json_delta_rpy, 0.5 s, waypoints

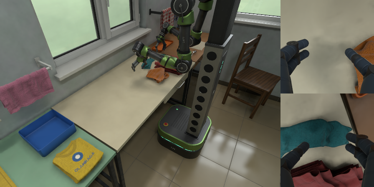R 485 -287 223, 0 0 -100, -37 -93 0, 71, tips 0 -44 145, 12 44 147, -12 43 146. L 416 215 262, 37 -1 -93, -39 -91 -15, 70, tips 0 44 146, 12 -44 147, -12 -43 147. Base. Camera -327 1219 979, 46 -63 -62, -82 -57 -3

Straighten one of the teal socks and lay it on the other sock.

{"right": {"position": {"x": -7.9, "y": 2.7, "z": -57.3}, "rotation": {"roll": -0.8, "pitch": 0.6, "yaw": 0.9}, "grip": 0.55, "thumb": {"thumb_x": 0.0, "thumb_y": 1.0, "thumb_z": 0.0}, "index": {"index_x": 0.0, "index_y": -1.0, "index_z": 0.0}, "middle": {"middle_x": 0.0, "middle_y": -1.0, "middle_z": 0.0}}, "left": {"position": {"x": 0.1, "y": -0.1, "z": 0.0}, "rotation": {"roll": 0.1, "pitch": 0.1, "yaw": 0.1}, "thumb": {"thumb_x": 0.0, "thumb_y": -0.2, "thumb_z": -0.4}, "index": {"index_x": 0.0, "index_y": -0.3, "index_z": -0.1}, "middle": {"middle_x": 0.0, "middle_y": -0.4, "middle_z": 0.1}}}
